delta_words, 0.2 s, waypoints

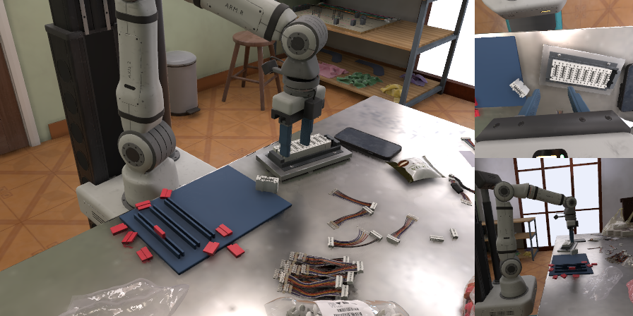R 125 446 779, 1 100 0, 71 -1 70, 55. Camera 1271, 1 52 85, 100 -1 0

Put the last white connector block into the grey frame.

R left 23 down 3 near 27 cw 22
